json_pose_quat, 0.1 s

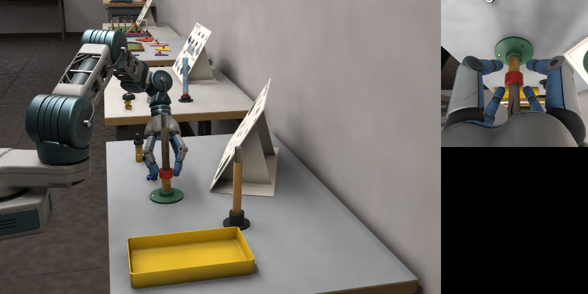R 504 118 82, -11 -53 -84, 57 -73 39, 66, tips 0 -43 158, 44 0 157, 0 41 157, -43 0 157. Base. Camera 107 -1155 642, 38 86 -35, 91 -40 1
{"arm": {"position": [0.504, 0.118, 0.082], "rotation": [0.249, 0.919, 0.274, -0.133], "gripper": 0.066, "thumb": [0.000, -0.043, 0.158], "index": [0.044, 0.000, 0.157], "middle": [0.000, 0.041, 0.157], "ring": [-0.043, 0.000, 0.157]}, "base": [0.000, 0.000, 0.000]}

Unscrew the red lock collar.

{"arm": {"position": [0.500, 0.112, 0.081], "rotation": [0.249, 0.919, 0.274, -0.134], "gripper": 0.046, "thumb": [0.000, -0.031, 0.158], "index": [0.032, 0.000, 0.157], "middle": [0.000, 0.030, 0.157], "ring": [-0.032, 0.000, 0.157]}, "base": [0.000, 0.000, 0.001]}
